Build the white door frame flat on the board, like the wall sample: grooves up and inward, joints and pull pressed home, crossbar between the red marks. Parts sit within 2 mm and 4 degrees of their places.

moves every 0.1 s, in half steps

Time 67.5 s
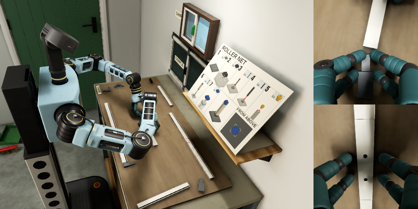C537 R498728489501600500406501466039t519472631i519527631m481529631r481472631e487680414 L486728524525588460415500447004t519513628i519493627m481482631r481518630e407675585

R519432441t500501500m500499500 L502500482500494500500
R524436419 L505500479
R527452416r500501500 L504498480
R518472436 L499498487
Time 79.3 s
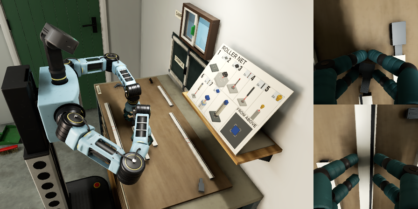C537 R490726457500600500406500467020t519482630i519519631m481519630r481482630e481676382 L473723510495598521597500524000t519510628i519494627m481481630r481518630e437663564

R498532500 L498536500
R498522500 L498532502
R498512500 L498526502
L498518502
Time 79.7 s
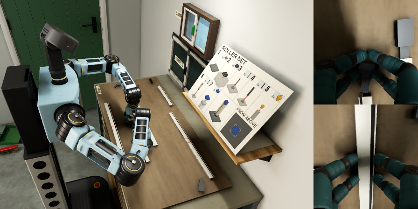C537 R490730457500600500406500466020t519482630i519519630m481519630r481482630e481678381 L473728510494598521597500524000t519510628i519494627m481481630r481518630e437666564

L498510500
hold
L498502500
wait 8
Rt500504499i500492498m500492498r500507498 L502502492
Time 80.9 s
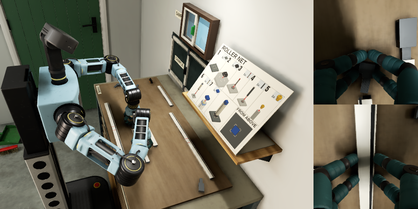C537 R490730457500600500406500466020t519482630i519519630m481519630r481482630e481678381 L473729510495598520597500524000t519510628i519494627m481481630r481518630e437667564

Rt500501499i500498499m500498499r500502499 L503502486
Rt500499500i500501500m500501500r500499500 L504502482
R498500500t500497500i500504500m500504500r500497500 L503502484
Rt500495500i500506500m500506500r500494500 L507502489
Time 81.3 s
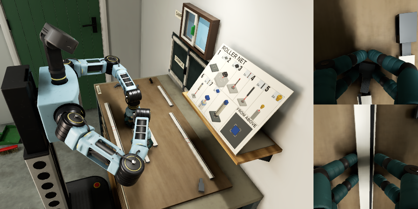C537 R490730457500600500406500466024t519480630i519520630m481520630r481480631e481678381 L474729508495598520597500524000t519510628i519494627m481481630r481518630e438667562

R498498500t500493500i500508500m500507500r500492500 L509502496
R498492500t500493501i500508501m500507501r500492501 L510502500
R500482500m500504501 L510502502500498498500
R500462498t500499500i500501500m500501500r500499500 L504502501500494498500
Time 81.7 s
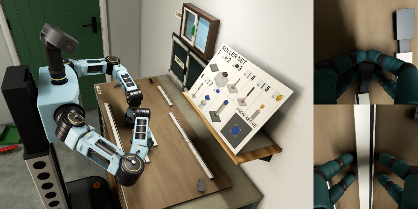C537 R490729457500600500406500466039t519473631i519528631m481527631r481473631e481678381 L475729507495598520597500524000t519510628i519494627m481481630r481518630e439667561

R502448490504500501500i500499500 L498502500500490498500
R509446467511500505500t500501500m500499500r500501500 L493502494500482500500
R520456439523500509500 L490502490500474500500
R531470407534500512500i500499500 L489502485500470500500
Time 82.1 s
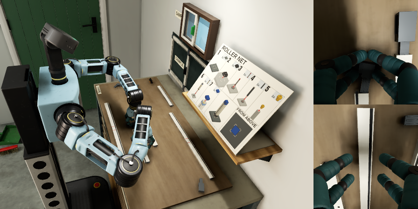C537 R491723455499600503406500466038t519473631i519527631m481527631r481473631e479674376 L475729507494598520595500530000t519510628i519494627m481481630r481518630e439667561

R537484387542500513500 L487502483500470500500
R533492397538500513500 L487502485500474500500
R526494420531502509500 L486502489502478500500
R516496454 L491502494502484500500
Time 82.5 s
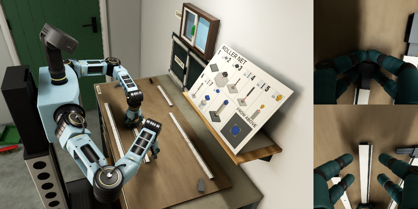C537 R497720438491596525406500466037t519474631i519527631m481527631r481473631e464666358 L474729504491598518589500545000t519510628i519494627m481481630r481518630e439668560

hold
L496502501500496500500
hold
hold
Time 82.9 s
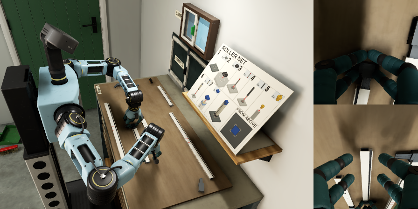C537 R498720436490595529406500467037t519474631i519527631m481527631r481473631e462664356 L473729504490598518587500549000t519510628i519494627m481482630r481518630e439668560

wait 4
R497500503
hold
hold
R498498502
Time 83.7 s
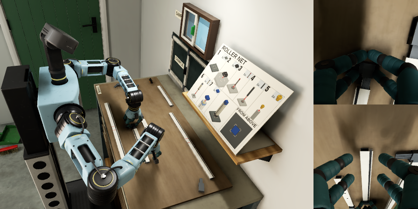C537 R498720436490595529406500467037t519474631i519527631m481527631r481473631e462665356 L473729504490598518587500549000t519510628i519494627m481482630r481518630e439668560

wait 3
Lt500502500i500498501m500510497r500490497
Lt500507502i500490503m500503499r500497499
L496500501t500513503i500483504m500496501r500504501
Lt500513502i500483503m500493501r500506501
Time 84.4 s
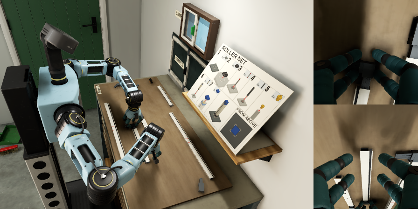C537 R498720436490595529406500467037t519474631i519527631m481527631r481473631e462665356 L473729504490598518587500549019t519519631i519484630m481480630r481520630e439668560

L498500502i500488502m500493501r500507501
Lm500493501r500507501
Lm500494501r500506501
L498498502m500495501r500505501
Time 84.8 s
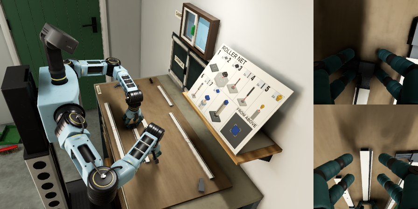C537 R498720436490595529406500467037t519474631i519527631m481527631r481473631e462665356 L473729504490598518587500549034t519525631i519475631m481475631r481525631e439668560

L498490502m500495501r500505501
L498480502
L498470502m500499500r500501500
L498466500m500502499r500498499
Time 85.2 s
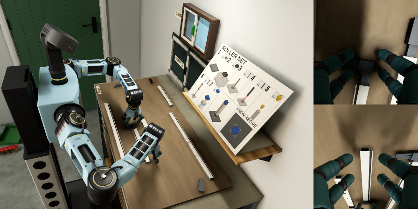C537 R498720436490595529406500467037t519474631i519527631m481527631r481473631e462665356 L473726504490598518587500549034t519525631i519475631m481472632r481528632e440667560

L496474501m500503499r500497499
Lm500503500
L498494502
Lr500499500
hold
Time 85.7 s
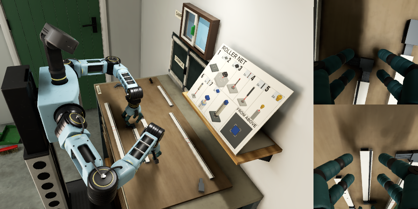C537 R498720436490595529406500467037t519474631i519527631m481527631r481473631e462665356 L473724504490598518587500549034t519525631i519475631m481475631r481525631e440666560

hold
Rt500505500i500495500m500495500r500505500 L498498502491504496500t500495500i500505500m500505500r500496500
R496502501 L499498504480508489500
R496512501t500505500m500495500r500505500 L499498506459516481500i500505500m500506500r500496500
R496526499t500505500i500495500m500495500r500505500 L500500508443522473500t500495500i500505500m500505500r500496500
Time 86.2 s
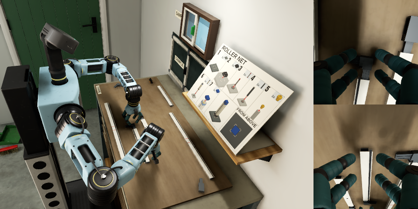C537 R498720436490595529406500467028t519478631i519522631m481522631r481477631e462665356 L473724504495599510589500546025t519521631i519479631m481479631r481522631e437667564

R498536500t500505500m500495500r500505500 L500510510435524471500i500505500m500505500r500496500
R498538500t500505500i500496500m500495500r500505500 L500520508436524474500t500495500i500505500m500505500r500496500
R498534502t500505500i500496500m500495500r500505500 L501526506451518479500t500495500i500505500m500505500r500496500
R498528502t500505500i500496500m500495500r500505500 L499528504468512487500t500495500i500505500m500505500r500496500
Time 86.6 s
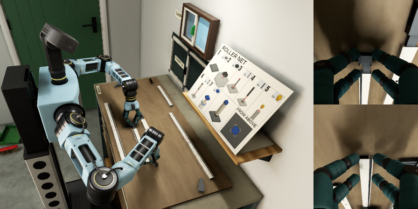C537 R498726436490595529406500467018t519484631i519518631m481517631r481483631e462666356 L474726505508597478594500534014t519515631i519485631m481485631r481518631e422672577

R497518505t500505500i500496500m500495500r500505500 L501520496t500495500i500505500m500505500r500496500
R496510509t500504500i500496500m500495500r500505500 L502512490t500496500i500504500r500496500
R495504511t500503500i500496500m500496500r500505500 L503504484r500496500
R493500511i500496500r500503500 L504500480r500496500
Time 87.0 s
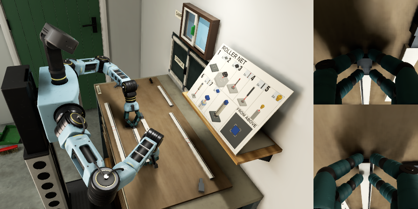C537 R497728437490595529406500467008t519490631i519513631m481511631r481489631e462667357 L475728503510595471595500532004t519510631i519490631m481490631r481513631e420674578

R493500511t500502499i500498499m500498499r500502499 L505500479t500498499i500503499m500504498r500498499
R493500511502500500500t500505498i500493497m500493497r500507497 L505500477t500495498i500508497m500509496r500493497
R493500513t500508497i500489496m500488495r500511495 L506500475t500493497i500511495m500511495r500491496
R493498515t499508497i500488495m500488495r500511495 L506500473t499493497i500512495m500510496r500491496
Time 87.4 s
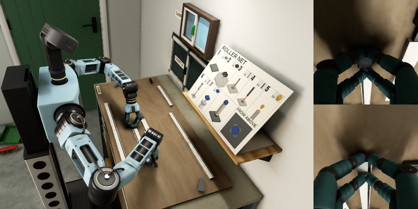C537 R497729437490595528406500467000t519494629i519508629m481506629r481494629e463667357 L475729501510595471595500532000t519508630i519493630m481495629r481508629e422675576

R493498515i500492497m500491496 L506498473
R492498519t499503499i500495498m500493497r500507497 L507498469
R489500522i500497499m500495498r500506498 L507498467i500507497r500494497
R489500524t499502499i500498499m500496498r500504498 L508498465
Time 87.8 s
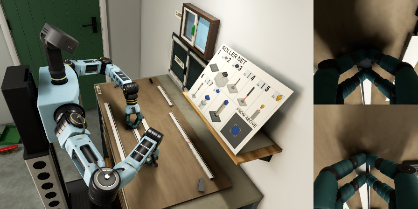C537 R497728437490596528405500467000t519494629i519507628m481506629r481494629e463668357 L476729499509596472595500532000t519508630i519495629m481496629r481508629e424675574

Rt499501500i500498500m500497499r500504499 L507498469m500506497
R489498520i500499500m500497499r500503499
Ri500499500r500504498
Rt498503499i500499501m500496498 Li500507497m500507497r500493497
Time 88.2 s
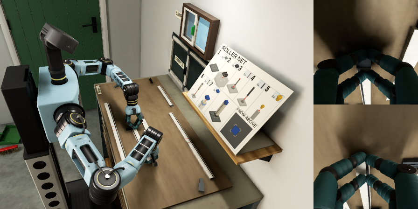C537 R497728438491596528405500468000t522494630i519506628m481506630r481493630e463668357 L477729497509596473595500532000t519508630i519495629m481496629r481508629e426675573

R493506513t497502499r500504498 L501498486i500508497
R495506505i500500501m500497499r500503499 L500498492r500492497
R496506499 L496498499
R500506492i500498500m500495498r500505498 L494498507
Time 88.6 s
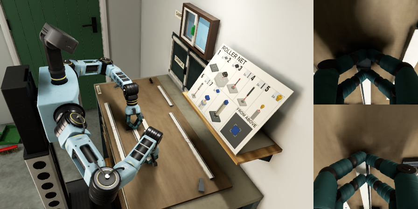C537 R497728438491596528405500468000t522494629i519506628m481507630r481493630e463668357 L477729497509596472595500532000t519508630i519495629m481496629r481508629e425675573

R501506486t497503499i500497499m500493497r500507497 L493500515
R504504480i500496499 L491500521i500507497m500506497r500494497
R504500480t499502499i500498500m500495498r500505498 L491500523t500496499i500504498m500503498r500496498
R504498482t500497502i500503503m500503502r500497502 L492498519t500502501i500495502m500494502r500502502
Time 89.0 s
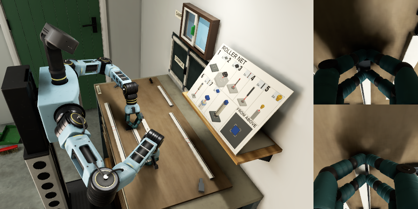C537 R498729435490595529406500467000t519494629i519507628m481506630r481494630e462667356 L476729499510595471595500532000t518507630i519495629m481496629r481508629e423675576

hold
Rt500497501m500503501r500497501 Lt500502501
Lm500498501
hold
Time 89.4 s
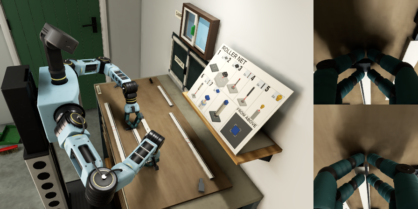C537 R498728434490595529406500467002t519491631i519509631m481509631r481490631e461666355 L475728501510595471595500532002t519509631i519491631m481490631r481510631e422675576

hold
R498500498t499499501 L497500503
R502500492 L496500509
R503498486 L493500515
R503500484t500499500 L493500515
R503500486 L493500513t500501500
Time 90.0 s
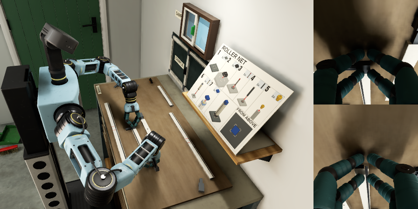C537 R499728433490595529406500467003t518490631i519509631m481510631r481490631e460665355 L475728502510595471595500532002t519509631i519491631m481490631r481510631e420675577

Rt501499500 L496500509
hold
hold
R498500500
